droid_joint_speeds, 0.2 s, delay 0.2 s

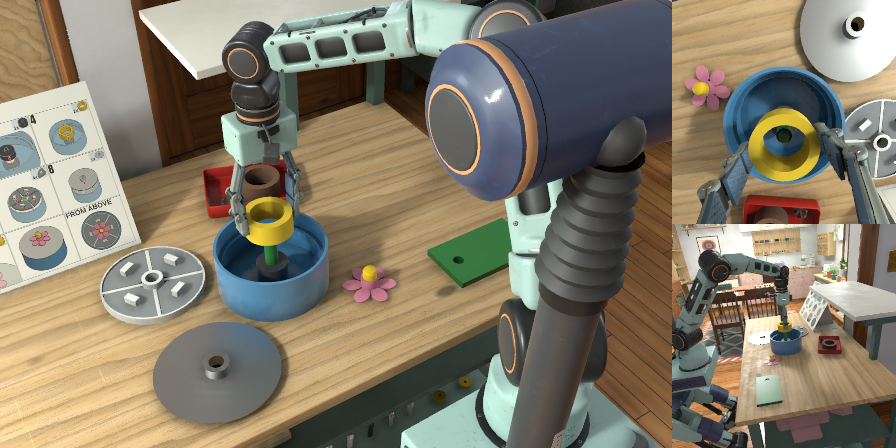R joints 28 35 64 92 -32 74 41, 503 141 152, -2 0 -100, 0 100 0, 78. Torso joints 221. Camera -370 543 932, 65 -40 -64, -53 -85 -1

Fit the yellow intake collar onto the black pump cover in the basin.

[-0.01, 0.11, -0.03, 0.10, -0.13, -0.14, 0.09, 0.50, 0.004]
